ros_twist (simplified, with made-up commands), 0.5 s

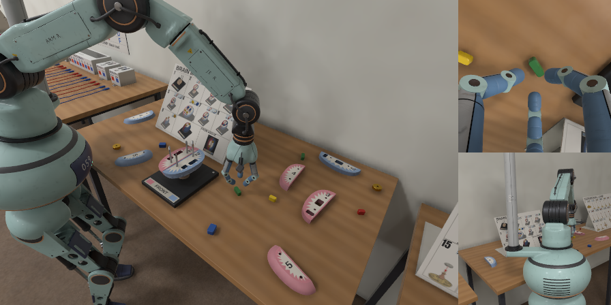R 585 -117 64, 0 0 -100, -71 70 0, 29, tips 0 -23 146, 20 11 145, -19 11 145. Base. Camera 446 -705 598, 14 80 -58, 99 -14 4

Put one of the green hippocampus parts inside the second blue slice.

twist: {linear: {x: 0.002, y: 0.010, z: -0.078}, angular: {x: 0.00, y: 0.00, z: 0.06}}
gripper: {position: 0.034}
thumb: {thumb_x: 0.000, thumb_y: 0.000, thumb_z: 0.000}
index: {index_x: 0.000, index_y: 0.000, index_z: 0.000}
middle: {middle_x: 0.000, middle_y: 0.000, middle_z: 0.000}
cmd_vel: {linear: {x: 0.000, y: 0.000}, angular: {z: 0.000}}
